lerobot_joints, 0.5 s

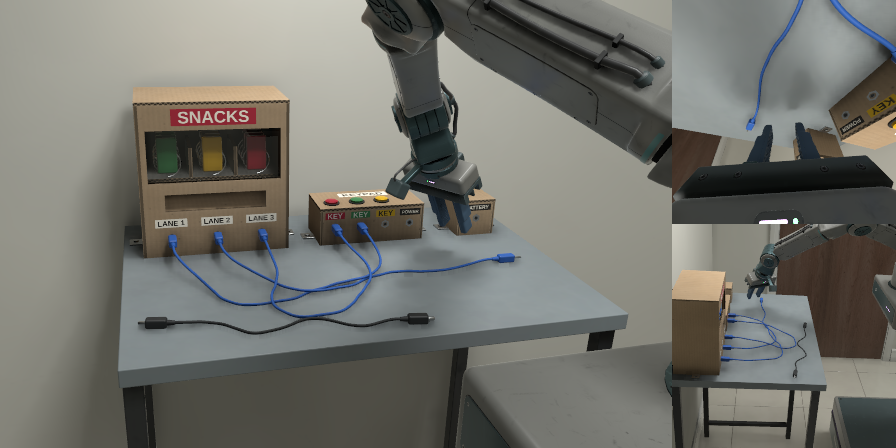R joints -40 64 -51 90 32 32 48, 680 -12 66, 26 -42 -87, 85 52 0, 32. Torso joints 566. Camera -286 461 441, 90 -26 -34, -26 -96 3
{"j1.pos": -40.5, "j2.pos": 64.1, "j3.pos": -51.1, "j4.pos": 90.2, "j5.pos": 31.6, "j6.pos": 31.5, "j7.pos": 48.3, "grip.pos": 29, "t1.pos": 566.3}

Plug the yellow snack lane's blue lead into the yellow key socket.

{"j1.pos": -37.0, "j2.pos": 70.8, "j3.pos": -59.1, "j4.pos": 85.7, "j5.pos": 34.0, "j6.pos": 47.2, "j7.pos": 69.0, "grip.pos": 29, "t1.pos": 566.3}
